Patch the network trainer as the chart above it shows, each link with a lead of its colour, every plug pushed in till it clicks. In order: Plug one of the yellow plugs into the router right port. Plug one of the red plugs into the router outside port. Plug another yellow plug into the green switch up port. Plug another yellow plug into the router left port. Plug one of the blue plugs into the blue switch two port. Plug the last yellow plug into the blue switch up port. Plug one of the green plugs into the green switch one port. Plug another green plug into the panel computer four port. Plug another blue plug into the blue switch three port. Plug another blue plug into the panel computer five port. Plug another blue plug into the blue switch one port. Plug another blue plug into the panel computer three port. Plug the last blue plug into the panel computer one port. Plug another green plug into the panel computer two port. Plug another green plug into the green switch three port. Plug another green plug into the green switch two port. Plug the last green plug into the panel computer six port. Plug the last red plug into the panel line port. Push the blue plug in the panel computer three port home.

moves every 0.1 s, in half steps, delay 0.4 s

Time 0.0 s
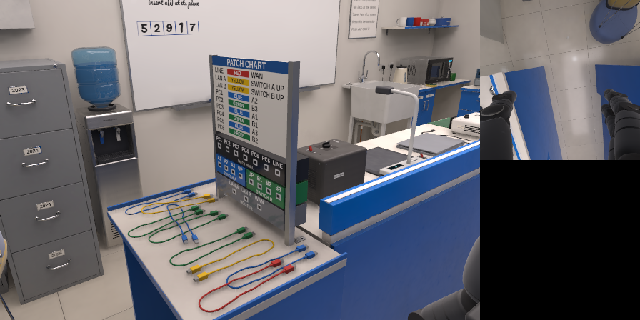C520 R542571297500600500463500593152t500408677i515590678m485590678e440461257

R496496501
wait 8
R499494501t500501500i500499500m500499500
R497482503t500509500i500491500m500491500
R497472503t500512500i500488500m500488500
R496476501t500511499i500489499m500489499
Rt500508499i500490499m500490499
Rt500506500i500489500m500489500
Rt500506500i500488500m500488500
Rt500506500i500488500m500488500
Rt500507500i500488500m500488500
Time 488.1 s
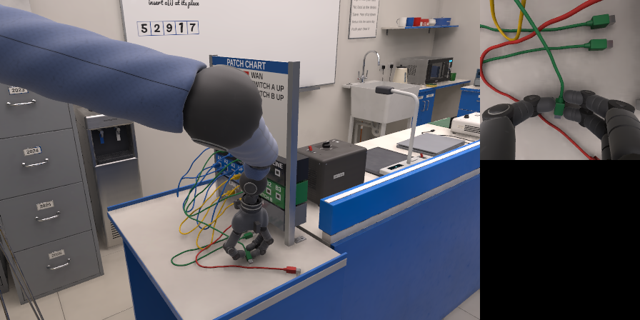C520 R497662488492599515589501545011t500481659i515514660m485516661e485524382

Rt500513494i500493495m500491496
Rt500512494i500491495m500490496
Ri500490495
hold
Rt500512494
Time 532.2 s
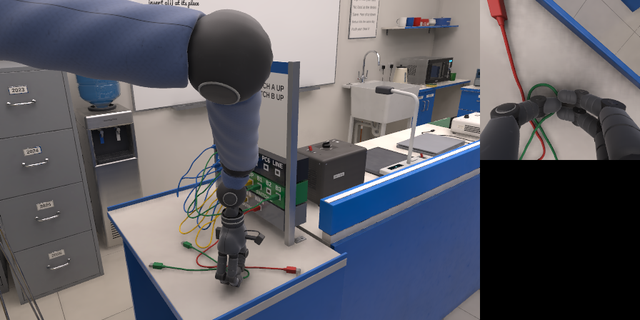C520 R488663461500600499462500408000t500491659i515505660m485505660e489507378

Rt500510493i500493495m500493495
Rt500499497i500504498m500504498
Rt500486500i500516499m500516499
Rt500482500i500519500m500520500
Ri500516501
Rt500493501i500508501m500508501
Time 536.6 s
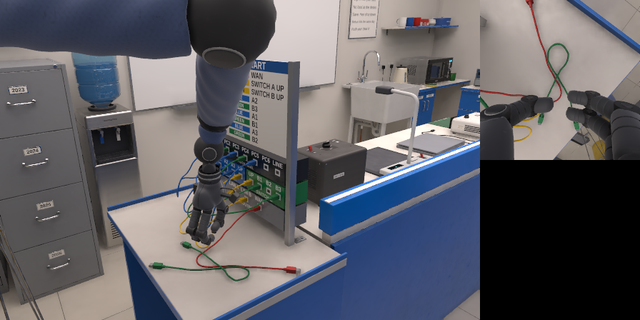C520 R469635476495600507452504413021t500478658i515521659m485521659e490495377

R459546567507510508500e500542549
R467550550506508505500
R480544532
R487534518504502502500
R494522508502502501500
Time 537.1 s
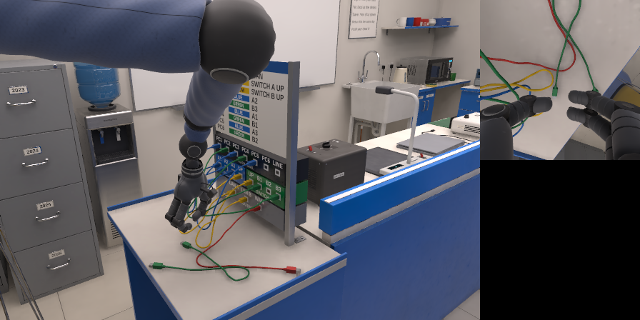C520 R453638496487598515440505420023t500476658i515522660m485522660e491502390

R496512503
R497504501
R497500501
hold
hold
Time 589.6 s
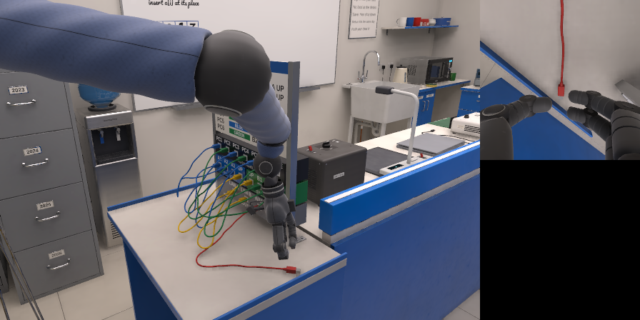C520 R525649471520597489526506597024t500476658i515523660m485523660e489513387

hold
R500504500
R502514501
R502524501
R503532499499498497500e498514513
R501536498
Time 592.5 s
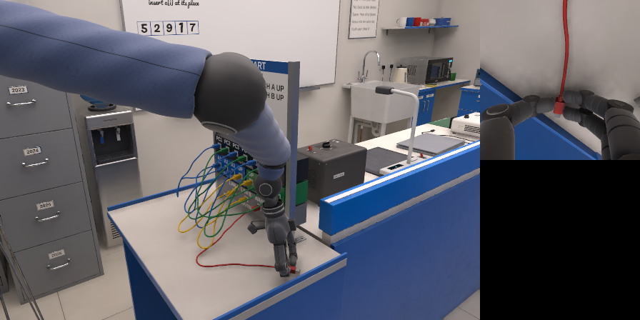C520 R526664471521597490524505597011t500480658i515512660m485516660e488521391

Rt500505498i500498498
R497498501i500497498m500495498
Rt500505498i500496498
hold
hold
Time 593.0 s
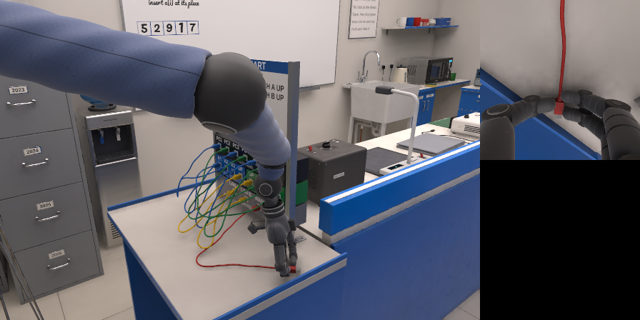C520 R526664471521597490524505597008t500482658i515511660m485515660e488521391

R497500501t500507497i500495498m500494498
hold
hold
R497490501t500508496i500494497m500493497
R497480501t500509496
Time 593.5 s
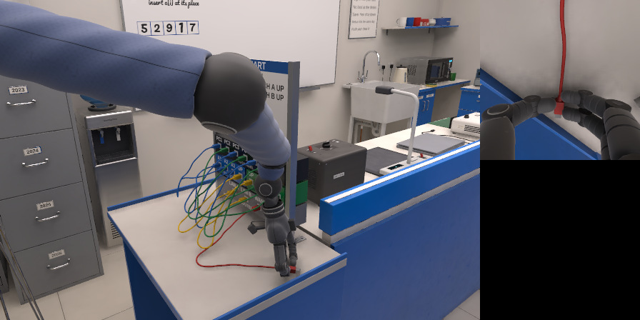C520 R526664471521597490524505597008t500482658i515511660m485514660e488521391

R496464500t500508497
R493448501500498500500t500508496i500493496m500492496
R489430504502492501500t500509496i500492496
R488420507503484504500t500509495m500491496e505460476
R481412511505474504500t500510494m500491495e504450464
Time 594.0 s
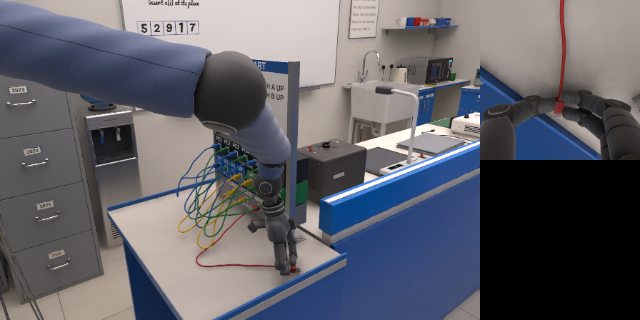C520 R526662471521597490524505597007t500483658i515511660m485514661e488520390

R477404515505466503500i500491495m500490495e502448459
R470406521507460504500e499454453
R464410525509458504500t500511493i500490494m500489494e497458456
R462414528510456503500
R458416535509456500500t500512493i500489494
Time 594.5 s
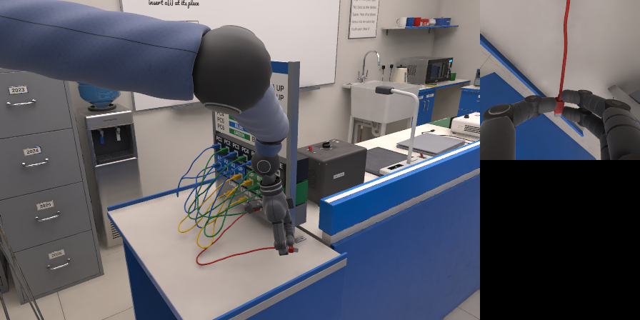C520 R523645473520598495513503599006t500483659i515511661m485514661e489510383

R456420541509458500500
R454426549509460500500t500513492i500488493m500488493
R458430559510462498500e501474498
R462438568508468497500
R479456570505478498500t500515492i500487493m500486493
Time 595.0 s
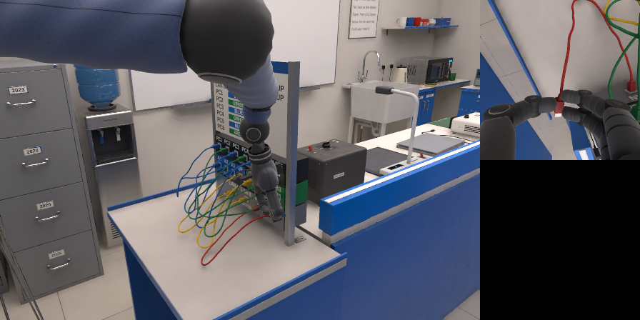C520 R514621480519598510474495596006t500483658i515511661m485514661e488498371

R499478566503490499500
R513494551t500516491i500486492m500485492
R520502532
R514502516t500517490i500485491m500484491
R508500506
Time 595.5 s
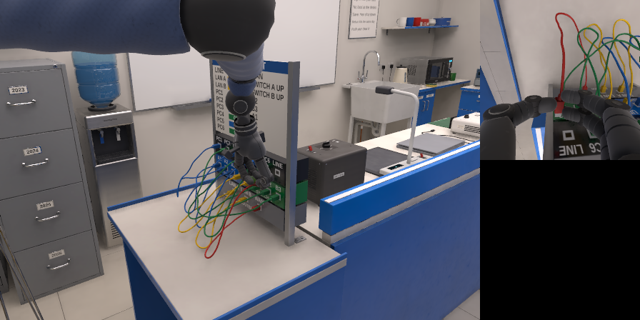C520 R505605496516596522446489583006t500483659i515511661m485514661e489492373

R501498503t500518489i500484490m500483490
hold
Rt500519488i500483490m500482490
R496498503500498500500
Rt500520487i500482489m500481489
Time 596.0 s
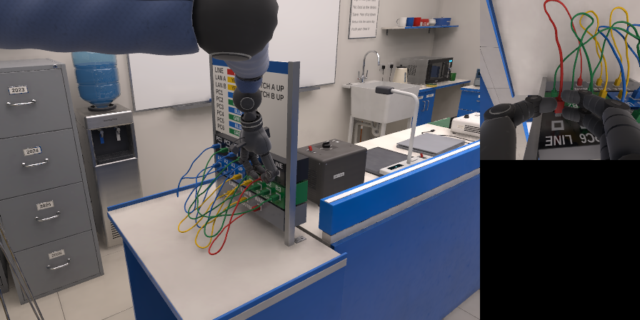C520 R510605505515596523445489583006t500484659i515511662m485514662e490493381

hold
hold
hold
hold
hold
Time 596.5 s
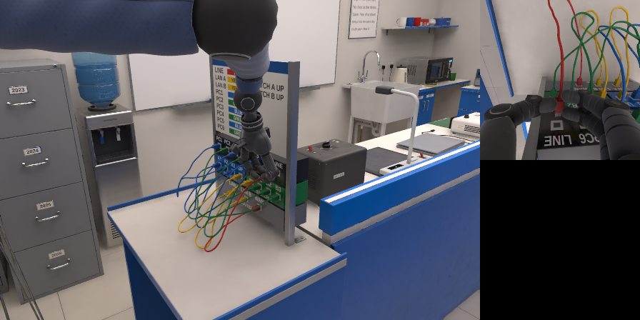C520 R510606505515596523444489582006t500484659i515511662m485514662e490493381

R497496501
hold
hold
hold
hold
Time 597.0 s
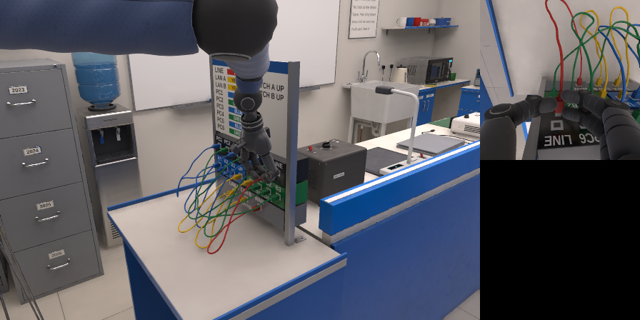C520 R510605505515596523444489582006t500484659i515511662m485514662e490493381

hold
hold
R501492503502500501500
R505488504503500504500
R511486505504498506500
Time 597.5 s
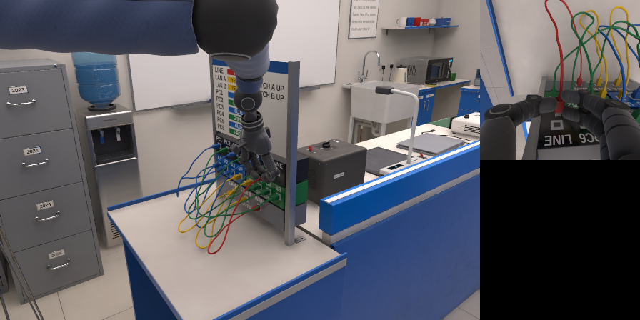C520 R510605505515596523444489582006t500484659i515511662m485514662e490493381

R513488506504498506500
R510492507502498505500
R508496506e501498507
R505498507e502496510
R504500506
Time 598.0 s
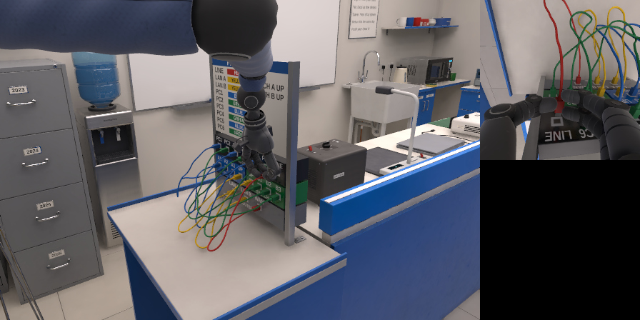C520 R511604506513596525444486582006t500484659i515511662m485514662e490493380

R502502505
R504498506
R503498504
R503496504
hold
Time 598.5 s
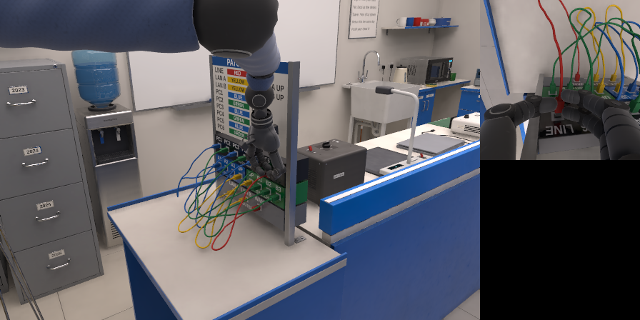C520 R514604507510596526444484581006t500484659i515511662m485514662e490492382

hold
hold
R504496506
R509496509
R513496511
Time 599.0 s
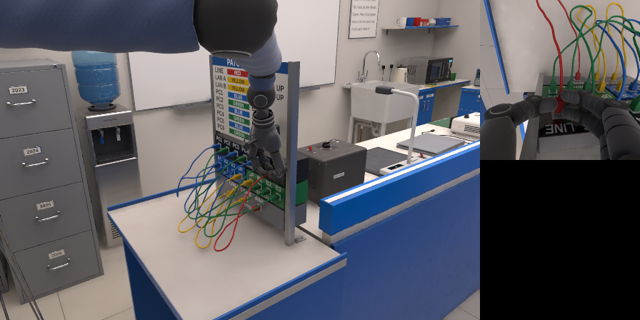C520 R515604508510596526443484581006t500484659i515511662m485514662e491492383

R513496511
R516496512
R519496516
hold
hold
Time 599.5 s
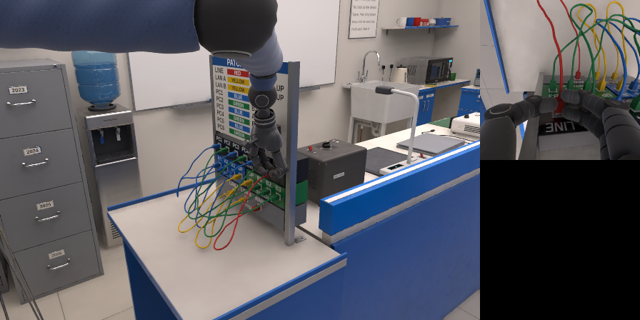C520 R516604509510596526443484581006t500484659i515511662m485514662e491492384

hold
R511496510
R513496511
hold
hold
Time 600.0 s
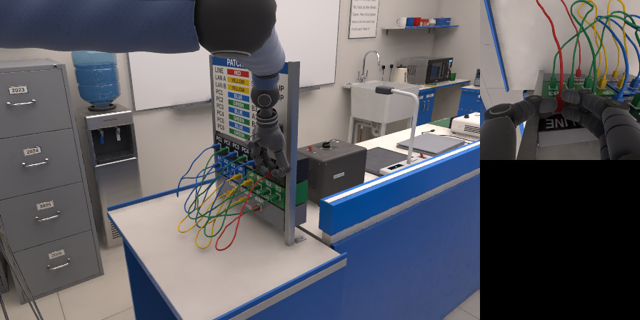C520 R518604510510596526443484581006t500484659i515511663m485514662e491493385

R505496507
R500496504
R496496500
R492496498
R495496502
R498496504
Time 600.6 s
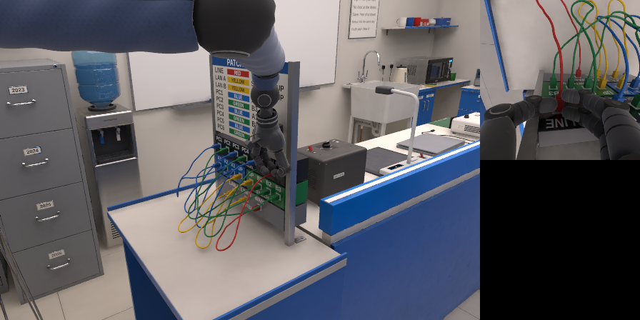C520 R518604510510596526443484581006t500484659i515511663m485514662e491493385

hold
hold
R496496500
hold
hold
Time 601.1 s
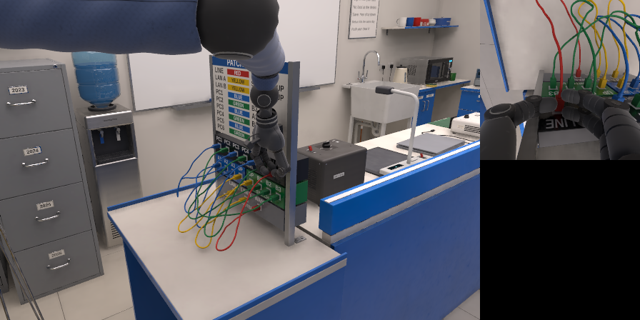C520 R518604510510596526443484581006t500484659i515511663m485514662e491493384

hold
Rt500513493i500488493m500488494
Rt500502499i500498499m500498499
Rt500499500i500501500m500501500
Rt500497500i500503500m500503500
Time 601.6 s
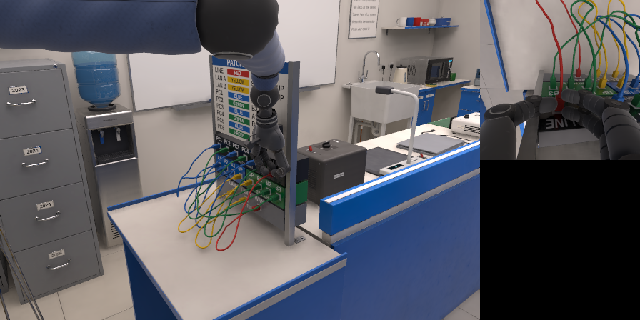C520 R518604510510596526443484581006t500484660i515511663m485514662e491493384

Rt500496500i500505500m500505500
Rt500494499i500509499m500507499
Rt500487500i500515498m500514498
Rt500483502i500520500m500523499
Rt500483508i500521508m500529508
Rm500516508
Ri500507505m500505507
hold
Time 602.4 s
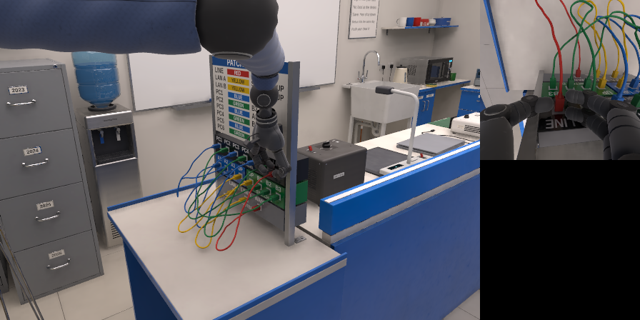C520 R517604510510596526443484581023t500476659i515520662m485522661e491493384

Rm500498503
Rm500498502
Rm500498501
Rt500499500m500498500
Rm500497500
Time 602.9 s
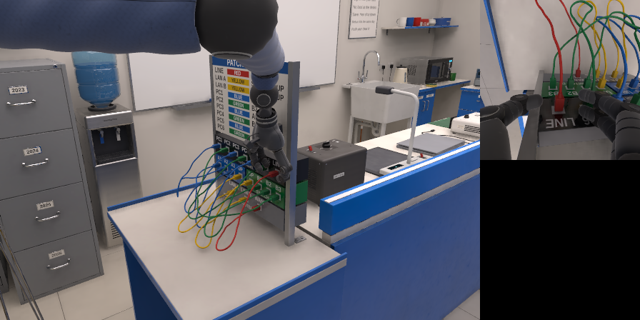C520 R517604510510596526443484581061t500459667i515541669m485544670e491493384

R496496498
R488492492
R473484482m500498499
R458478468
R441474451496500498500m500500499
R432476438493502496500e491486454
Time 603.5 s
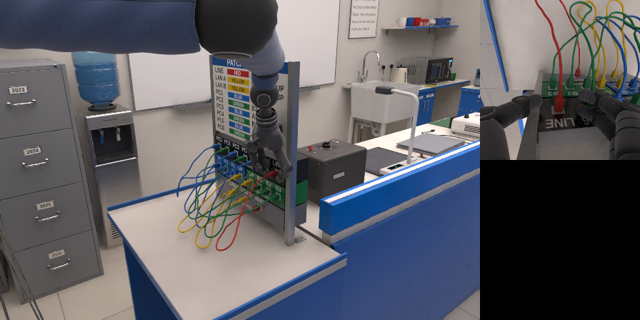C520 R517604509510596526443484581060t500458668i515541669m485542671e491493384

R423482429488502497500e492480461
R419486420485502495500
R418492418481502493500
R420494417479502492500
R420498414477502493500
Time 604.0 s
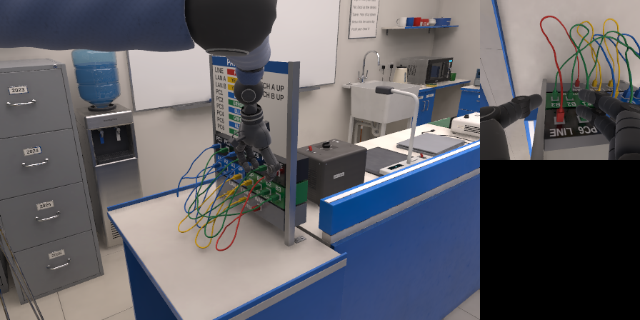C520 R506599499512596524444487582060t500458668i515541669m485540670e489490374

R419500411477502493500e500488500
R420502412479504492500
R423504416483504494500
R433506427486502497500e499468502
R445504440489500499500e499442506
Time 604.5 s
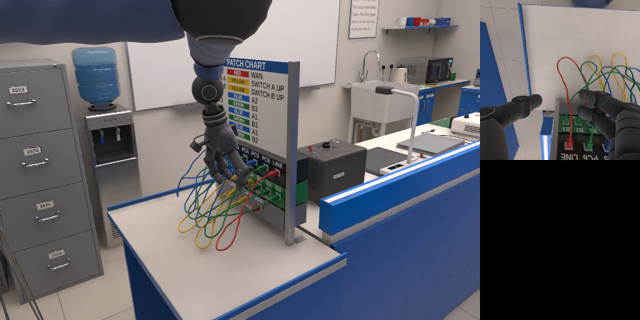C520 R485597476519598509445503583060t500458668i515541669m485540670e487487367

R457500457494500499500e497446501
R466500470e495464496
R479500483e496476494
R487498489e496482498
Re497482501
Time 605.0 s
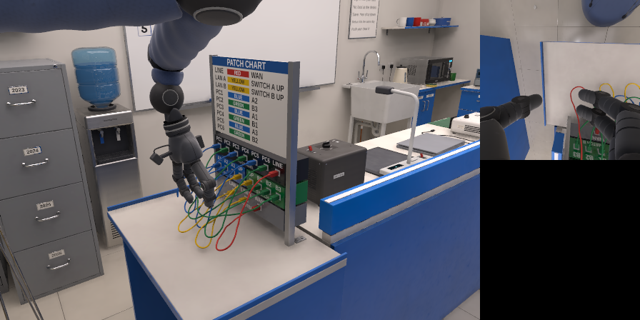C520 R467599455524597496447516583060t500458668i515541669m485540670e487480367

hold
hold
hold
R509496513t500504496i500493491m500494491
R523494531t500512491i500488491m500489491e502494510
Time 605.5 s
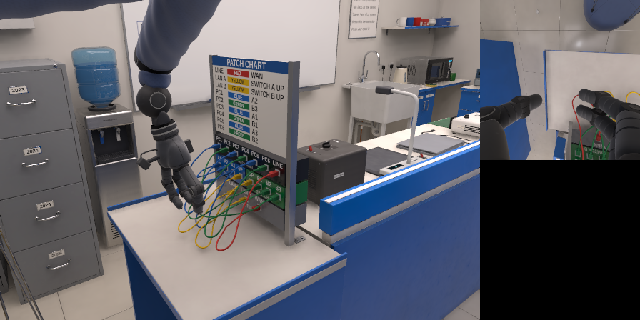C520 R463599450524597495447517583060t500458668i515541669m485540670e487472368

R538492550503500499500i500489493m500489493e503492512
R548490561506500501500i500491498m500491498e501498507
R557488570508500502500t500503499m500494499e501502507
R566486579511498501500t500502500i500495500m500495500e502502505
R568486584513498500500t500503500m500497500e503508504
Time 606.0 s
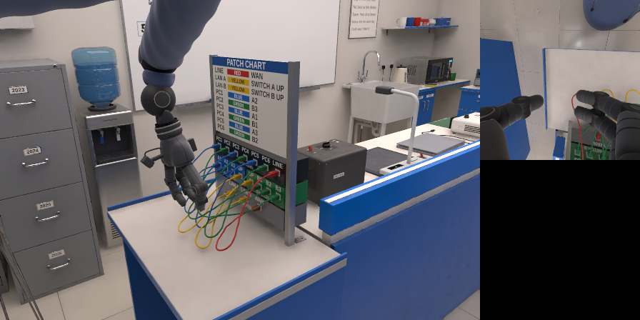C520 R465599453524597495447517583048t500463663i515534662m485534663e487471371

R568486584515498501500t500504500i500498500e503510504
R570486585515498501500t500504499i500499499m500499499e503506508
R571488583515498501500t500506498i500497498m500497498e504510511
R571490583515498501500t500501500i500499500m500499500e505514518
R571494582513498500500t500502499i500497499m500497499e506512525
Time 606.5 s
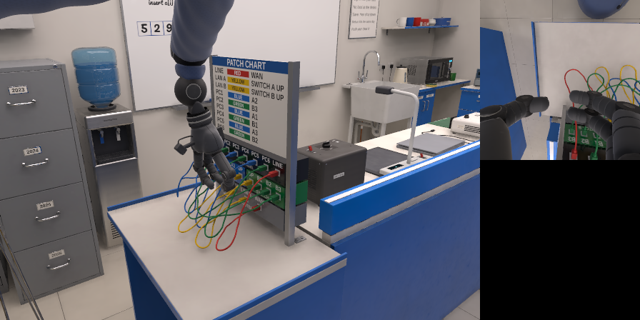C520 R482597473522597502446510584029t500471658i515524660m485524660e488470376

R564500574512498499500t500499501i500501501m500501501
R554502562510498498500
R540506546
R528510529
R516508517503500499500
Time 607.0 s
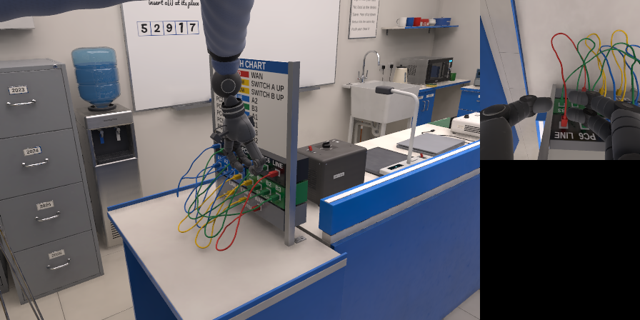C520 R502595495520597514445499584022t500477657i515521659m485521659e490471383

R506504510
R500502504
hold
hold
hold
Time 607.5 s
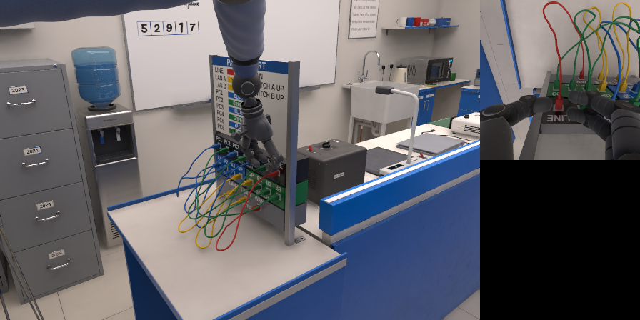C520 R513597506520596518444496583023t500476658i515522660m485522660e491474390

R499502502
R501506503e501502507
R505512504
R505514507501500498500
R504520506
R503518504
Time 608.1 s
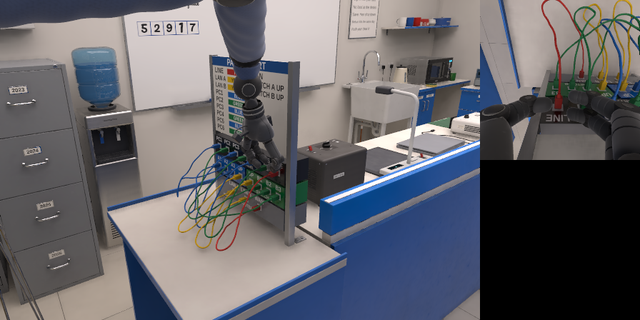C520 R513598507520596519444495583023t500476658i515522660m485522660e491475390

R501514503
R499510502
hold
R497500501
hold
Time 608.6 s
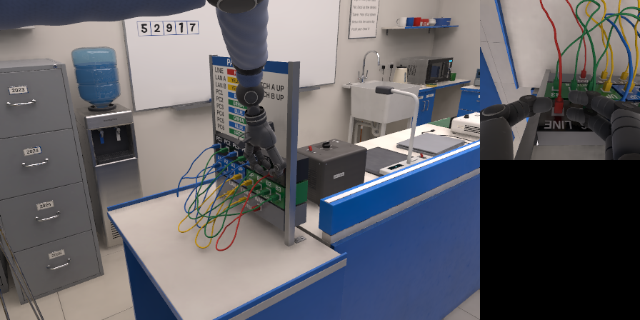C520 R515603508521596519444495583023t500476658i515522660m485522660e491477392

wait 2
Rt500505500i500495500m500495500
hold
Ri500495500m500495500
Rt500503500i500495500m500495500
Ri500495500m500495500
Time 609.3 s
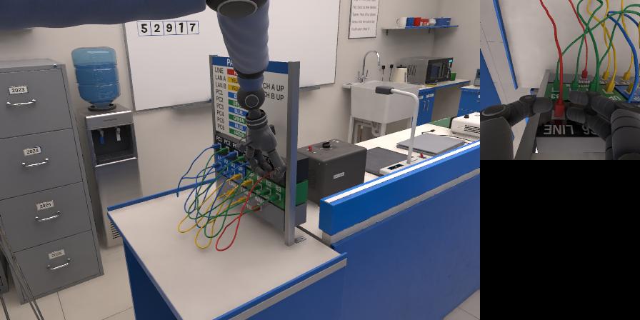C520 R516605509521596519444495583023t500476658i515522660m485522660e492478393

Rt500503500i500495500m500499500
Rt500498500i500495500
Ri500495500m500501499
Ri500495500
Ri500495500
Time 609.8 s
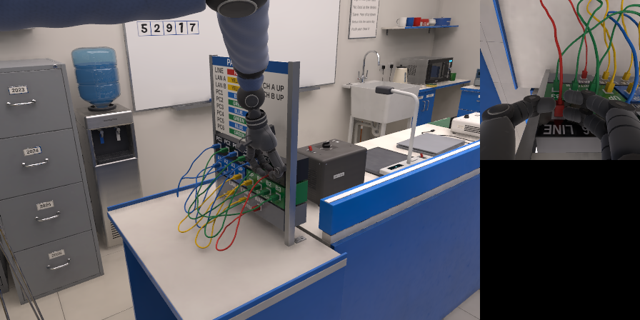C520 R516605509521596519444495583010t500482658i515514660m485515661e491478393

Ri500495500
Ri500495499
Rt500509496i500494496m500494497
Rt500517491i500489492m500488494
Rt500522487i500484489m500484492
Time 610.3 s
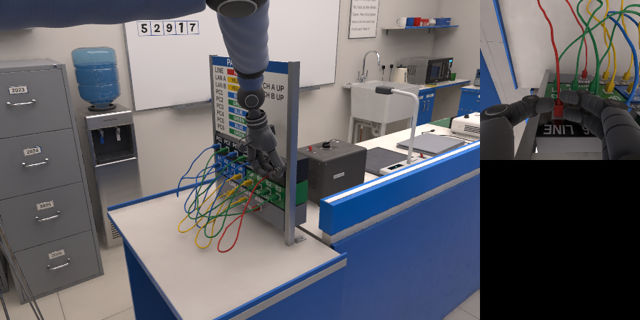C520 R516605509521596519444495583010t500480658i515508661m485516660e491478393

Rm500484492
Rt500518489i500486491m500486493
Rt500515491i500488493m500487494
hold
Rt500517489i500486491m500486493
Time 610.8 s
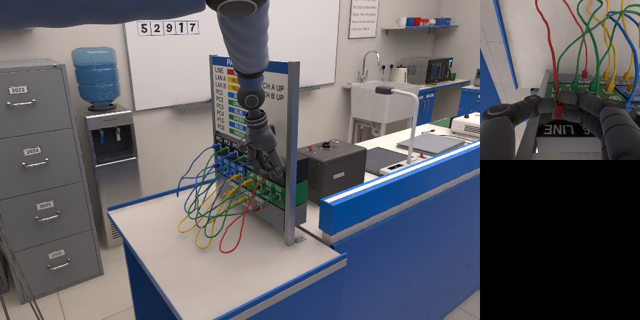C520 R516605508521596519444495583004t500483658i515505660m485515659e491478393

Rt500520488i500484490m500484492
Rt500521486i500483489m500483491
Rm500482491
Rt500522486
Ri500483489
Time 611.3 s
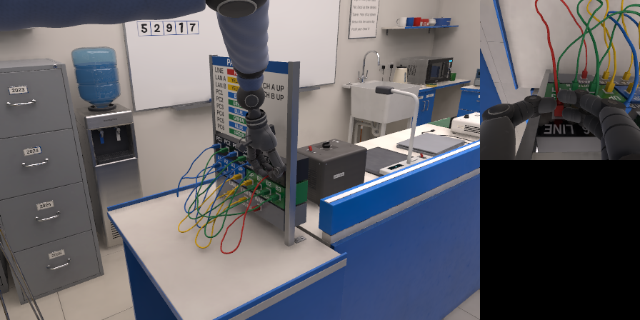C520 R516605508521596519444495583004t500483658i515505660m485515659e491478393

hold
hold
R496500503
hold
hold
hold
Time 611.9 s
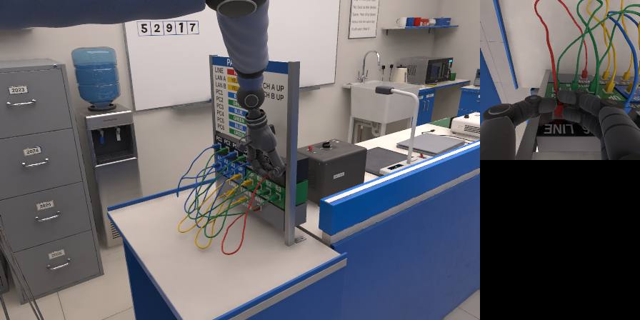C520 R516605508521596519444495583003t500483659i515505661m485515660e491478393

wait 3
R502500505
R505500507
R510500512
R512500512
R515500514
R519500516
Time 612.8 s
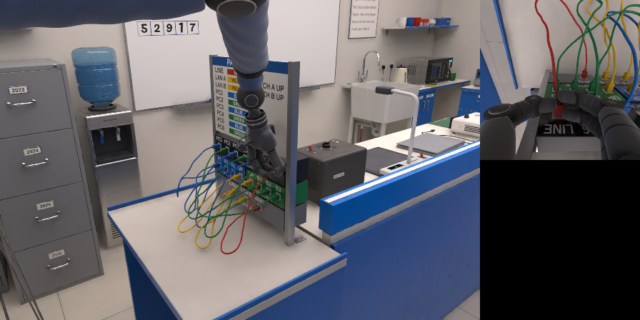C520 R516605509521596519444495583003t500483659i515505661m485514660e491478393

hold
hold
R514500511
R507500508
R502500505
